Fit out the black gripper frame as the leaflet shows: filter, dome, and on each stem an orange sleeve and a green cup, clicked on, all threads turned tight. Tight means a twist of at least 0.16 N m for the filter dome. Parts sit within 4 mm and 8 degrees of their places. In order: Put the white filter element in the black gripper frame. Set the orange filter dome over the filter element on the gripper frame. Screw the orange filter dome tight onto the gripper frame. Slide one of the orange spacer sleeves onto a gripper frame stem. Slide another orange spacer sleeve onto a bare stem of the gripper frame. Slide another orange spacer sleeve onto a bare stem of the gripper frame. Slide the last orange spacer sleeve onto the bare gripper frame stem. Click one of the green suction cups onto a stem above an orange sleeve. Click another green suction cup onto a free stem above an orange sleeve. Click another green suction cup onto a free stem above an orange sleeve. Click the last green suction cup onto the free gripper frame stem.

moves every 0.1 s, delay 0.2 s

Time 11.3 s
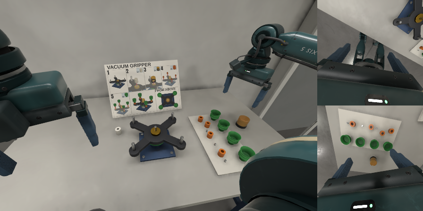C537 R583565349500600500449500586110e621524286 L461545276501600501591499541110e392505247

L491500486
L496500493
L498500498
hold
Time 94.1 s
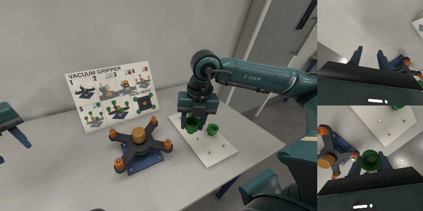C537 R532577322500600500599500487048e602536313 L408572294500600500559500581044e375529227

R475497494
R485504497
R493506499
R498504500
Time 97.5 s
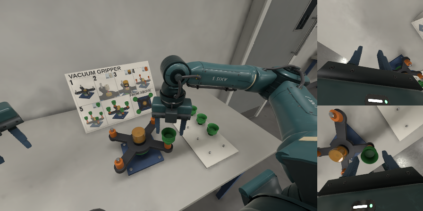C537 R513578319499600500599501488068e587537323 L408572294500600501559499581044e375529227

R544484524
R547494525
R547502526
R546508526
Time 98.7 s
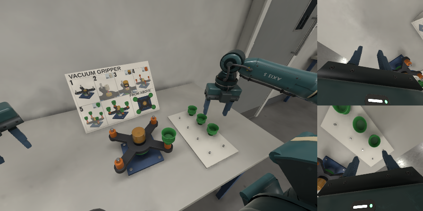C537 R565585346500600500599500488068e617538296 L408572294500600501559499581044e375529227

R505525503
R501517501
R500509500
R500504500
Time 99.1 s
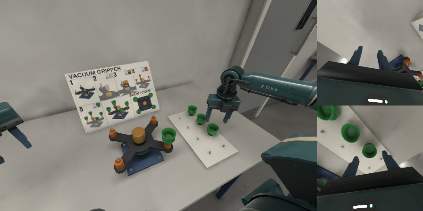C537 R570597349500600500599500487068e619539294 L408572294500600501559499581044e375529227

hold
hold
hold
R498509499
R498519499
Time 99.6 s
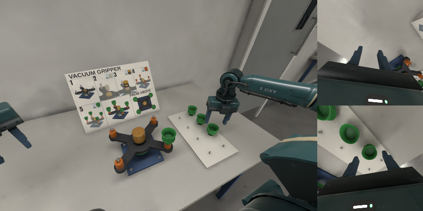C537 R570599349500600500599500487068e619540294 L408572294500600501559499581044e375529227

R499526499
R500526500
R500521500
R500514500500500500469
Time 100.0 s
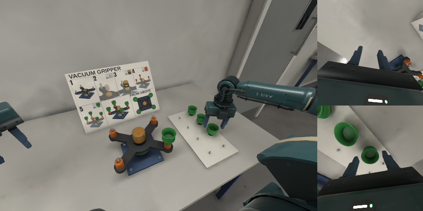C537 R569607349500600500599500488068e618541294 L408572294500600501559499581044e375529227

R500508500
R500504500
hold
hold
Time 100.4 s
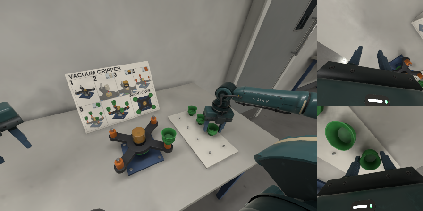C537 R569613349501600500599499488052e618542295 L408572294500600501559499581044e375529227

hold
hold
R499491500500499500500
R496481499500498500500
R484474497500494500500
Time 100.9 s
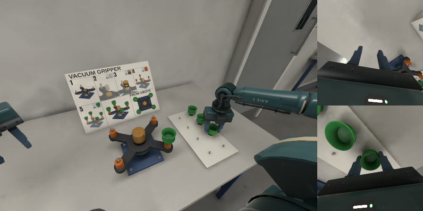C537 R569613349501600500599499488048e618542295 L408572294500600501559499581044e375529227

R470473495500491500500
R458473493500487500500e486498521
R452475492500485500500e480498526
R449477492500484500500e474498530
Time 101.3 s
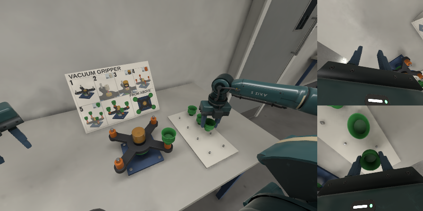C537 R560602347500600500600500498048e616541297 L408572294500600501559499581044e375529227

R447479491499484500500e471498531
R447479491500484501500
R447480491500484501500
R446481491500485500500
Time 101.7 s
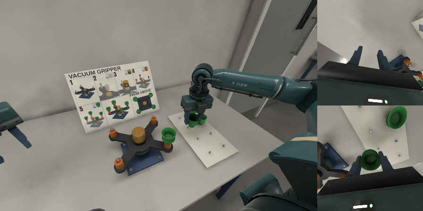C537 R538592344500600500598500521048e606540309 L408572294500600501559500581044e375529227

R446482491500485500500
R446483491500484500500
R446483491500484501500
R445483491500484501500e449490517
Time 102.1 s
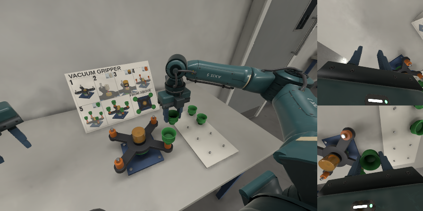C537 R515584340500600500590500543048e589538321 L408572294500600501559500581044e375529227

R445484490500484500500e448488513
R446485490500484500500
R446486491500485501500
R445485491500485501500
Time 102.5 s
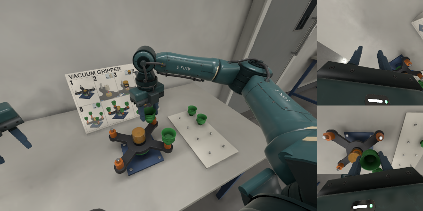C537 R492577337501600500577499563048e567534329 L408572294500600500559500581044e375529227

R445487490500484501500
R451490491500484501500
R459495493500485501500
R472501496500487500500
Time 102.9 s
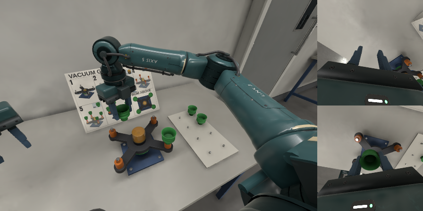C537 R469571333500600500561500579048e544531330 L408572294500600501559499581044e375529227

R483506498500490500500
R493507499500494501500
R498505500
hold
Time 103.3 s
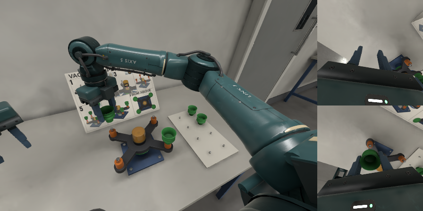C537 R458572331501600500546500589048e531530327 L408572294500600501559499581044e375529227

R500501500500500500500
hold
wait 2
R499502502
R498506503
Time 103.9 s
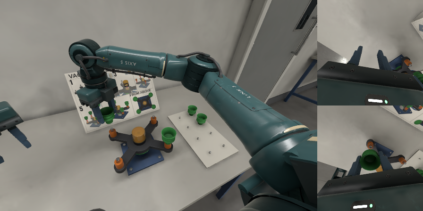C537 R458573331500600500545500589048e531531327 L408572294500600501559499581044e375529227

R498516503
R498525502
R499525501
R500519500
